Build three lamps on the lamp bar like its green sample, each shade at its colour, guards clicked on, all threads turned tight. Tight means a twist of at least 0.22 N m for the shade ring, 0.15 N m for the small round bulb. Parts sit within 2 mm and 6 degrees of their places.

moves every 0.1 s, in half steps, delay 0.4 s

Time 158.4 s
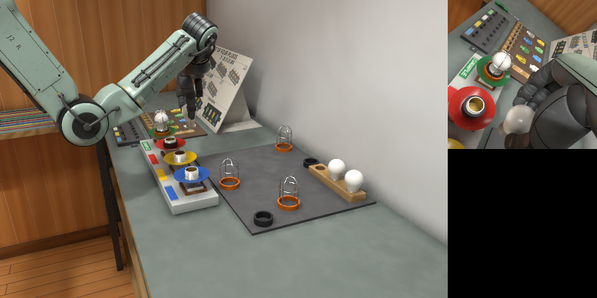C524 R466584517501600501457500590036t519527648i531582650m508583650r486552568e421566448

R492524501
hold
hold
hold
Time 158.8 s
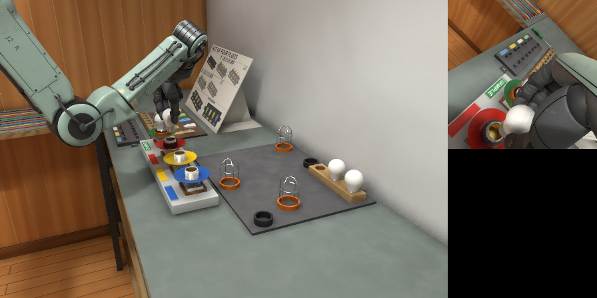C524 R457592520500600500444500583036t520527649i531582650m508583650r486552568e416568448

R500502498
R500504496
R500506496
R500508498
R500510500
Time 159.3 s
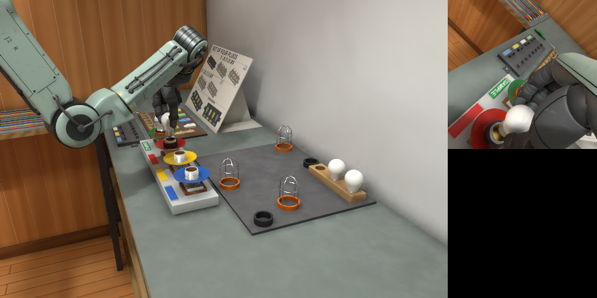C524 R457592519500600500444500583036t520527649i531582650m508583650r486552568e416568448

R500508500
R500508500
R500510500
R500510500
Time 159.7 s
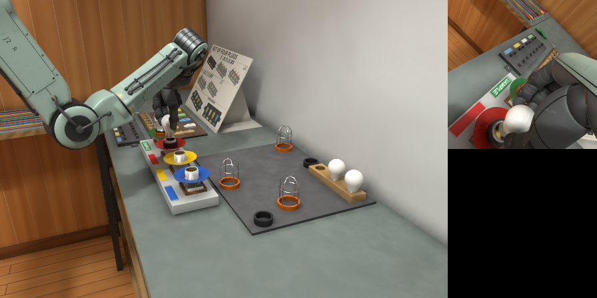C524 R457594519500600500444499583036t520527649i531582650m508583650r486552568e416568447

R500508500t500511498
R500508500
R500508500
R500506500
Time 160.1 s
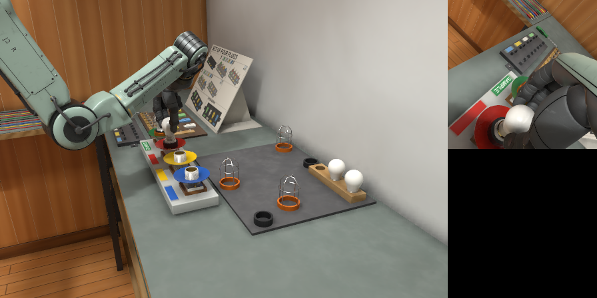C524 R457596519500600500444500583036t520527649i531582650m508583650r486552568e415569447

hold
hold
R500502500500512500500t500512497
R500502500500528500500t500513497
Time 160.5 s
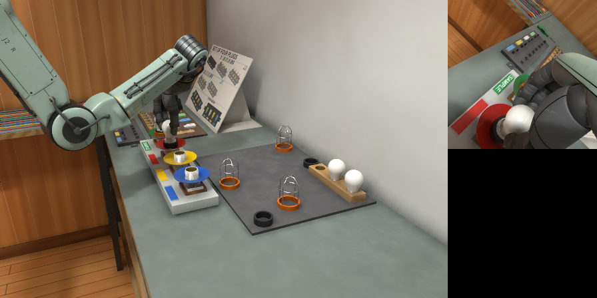C524 R457598519500600500444500583036t520527649i531582650m508583650r486552568e415569447

R500502498500554500500
R500502500500576500500t501512498
R500502500500584500500
R500502500500580498500
R502502500500576498500
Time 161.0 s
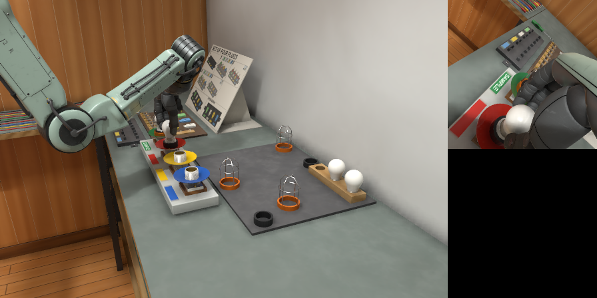C524 R457598519500600500458500591036t519527649i531582650m509583650r486552568e410571443

R502502500500574498500
R500502500500570498500
R500502500500568498500
R500502500500566500500
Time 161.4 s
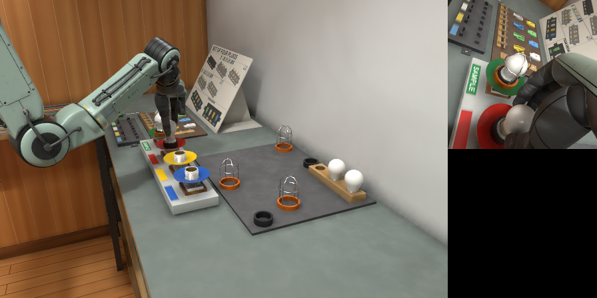C524 R457598519500600500523500597036t519527649i531583650m509583650r486552568e398575435

R500502498500566500500
R500502498500566498500
R500502500500568498500
R500502500500572500500
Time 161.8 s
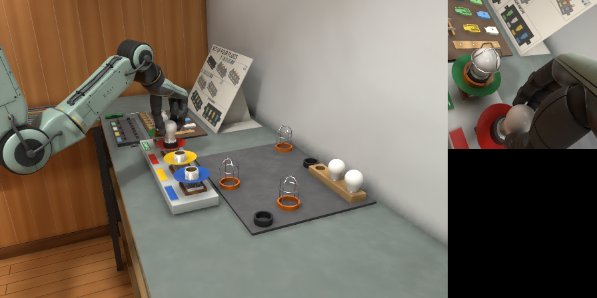C524 R457598519499600500569500572036t519527649i531583650m509583650r486552568e392576432

R502502500498572500500
R502504500498572502500t501507499i499497499m500497499
R500504500500574502500t500501500i500499500m500499500
R500502500498546500500t500499500i500501500m500501500
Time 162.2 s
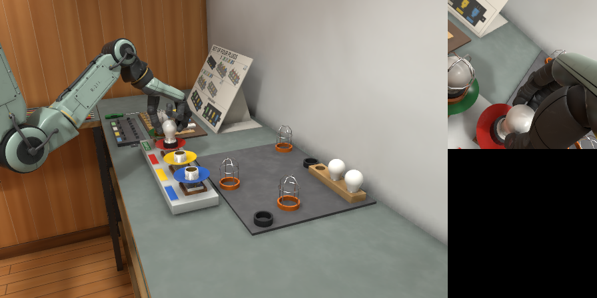C524 R457598519500600501594499534036t519527649i531583650m509583650r486552568e391575437

R500500502498482500500i500501500
R500498500498432502500t500499500i500502500m500502500
R500496496500420500500
R500494498502422500500t500496500i500505500m500505500
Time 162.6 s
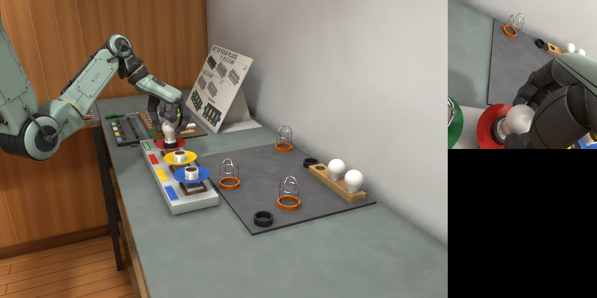C524 R457598519500600501598500482038t519526649i531583650m509583650r486552568e394573447

R500496502502426500500i500505500r500498505
R500496502502428500500t500498500r500497508
R500496500502430500500r500497508
R500496498502430500500r500499506
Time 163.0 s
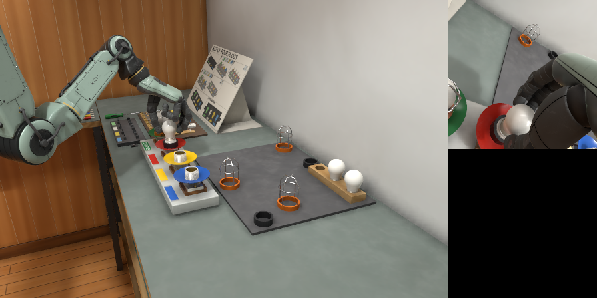C524 R457598518500600499597500526041t519525649i531585650m509585650r486552568e392575437

R500496498502432500500r500499504
R500496500502432500500r500500503
R500496500502432500500
R500496500500428500500r500500501
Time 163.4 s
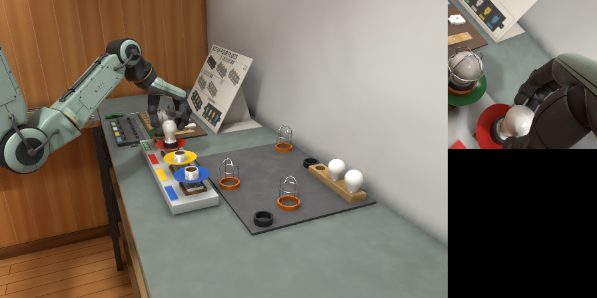C524 R457597519500600499570501572048t519522649i531590650m509589650r486549576e392576433

R500496500500424500500
R502496500500422502500t500503500i500498500m500498500
R502496498500424502500t500506500i500495500m500495500
R502496498500430502500i500495500
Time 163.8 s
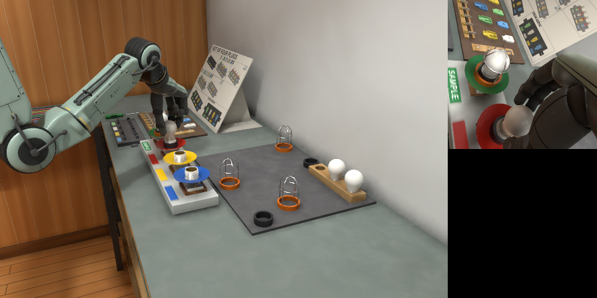C524 R457597519501600500517500598048t519522649i531590650m509589650r486549579e398575436

R502498500500450502500t500505500i500495500m500495500
R502498500500472502500t500503499i500499499m500499499
R500500500500500502500t500507498i499498499m500498499r500500497
R500502500500526500500t501511497i499496499m499496498r500500496
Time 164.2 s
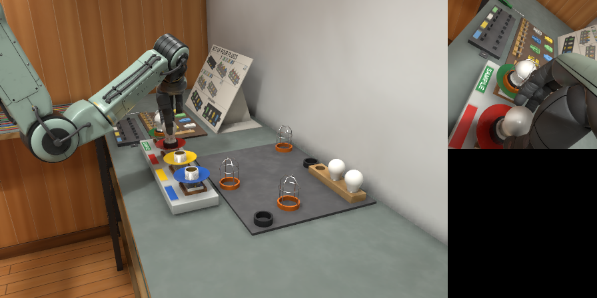C524 R457596518501600500462500593040t519527649i531586650m509586650r486548580e410571443

R498502500500554500500t501510498
R498500500500576500500t501510498i499495499m500494498r500500497
R498500500500582500500m500495499r500500497
R498500500500578498500r500500497
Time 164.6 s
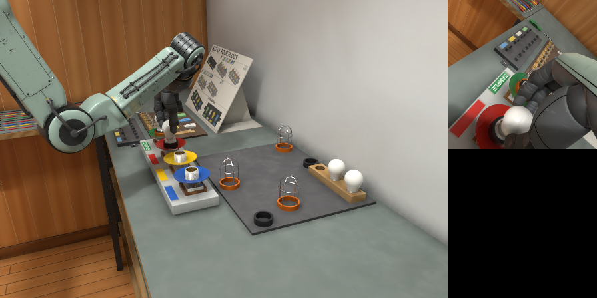C524 R457596519500600500456500590039t519528648i531585649m508586650r486548578e411571444

R498500500500576498500r500501497
R500500500500572498500r500501497
R500500500500570498500
R498500502500570498500r500501497
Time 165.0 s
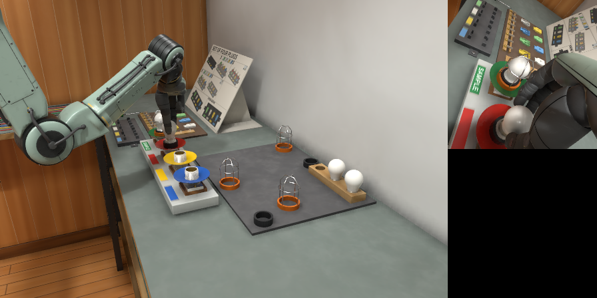C524 R457596519499600500509501600038t519528648i530585649m508585649r486548574e399575436

R498500502500570498500
R500500502500570500500
R500500502500570500500r500502498
R500500502500572500500
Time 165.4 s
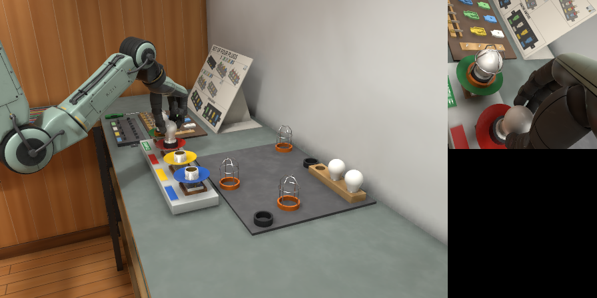C524 R457596519499600500560500580038t519528648i530585649m508585650r486549571e392576433

R500500502498574500500
R500500502498576500500t501506499i500497500m500497499
R500500502498576500500t500501500i500499500m500499500r500499501
R500500502498564500500t500499500i500501500m500501500
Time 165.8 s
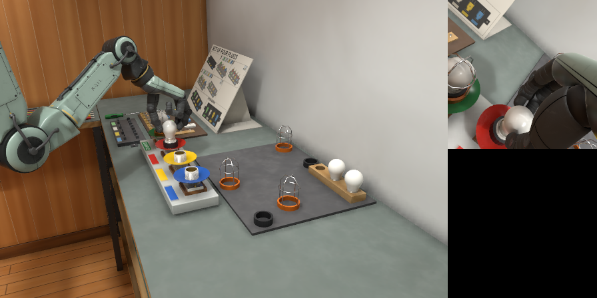C524 R457596519499600501592500538038t519528648i530585649m508585650r486551568e392575436

hold
R500500502498504502500t501500500i500502500m500501500
Rt501499500m500501500
R500500500500498500500t500498500i500502500m500503500
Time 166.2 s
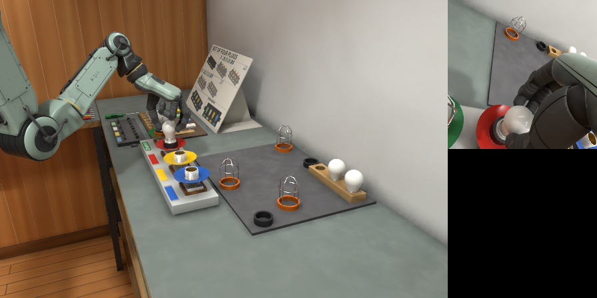C524 R457597519501600501598500478040t518527648i531586650m508586650r486551568e395573448

Rt500498500i500501500
R500500500
R500500498500488500500t500498500i500501500r500498505
R500498498500458500500t501498500r500499506
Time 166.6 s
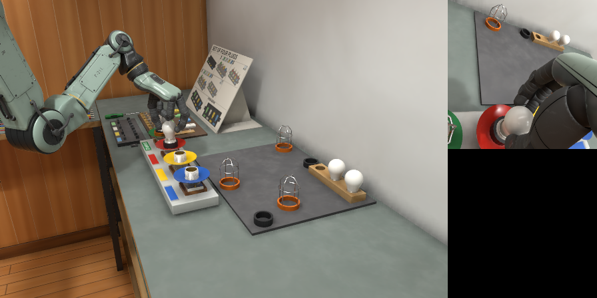C524 R457596519500600500597500476043t519526648i531587650m508588650r486551568e395572449

R500498498500430500500r500499506
R500498498500422500500i500501500r500499507
R498498498500424500500
R500498498502426500500r500499504
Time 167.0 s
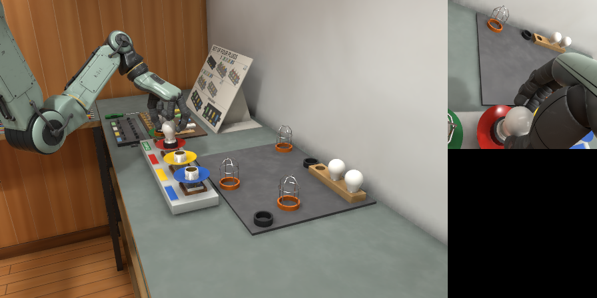C524 R457597519500600500600500491046t519524648i531589650m508590650r486549572e394573446

R500500500502428500500
R500500498502430500500
R500498498502430500500
R502500498502430500500
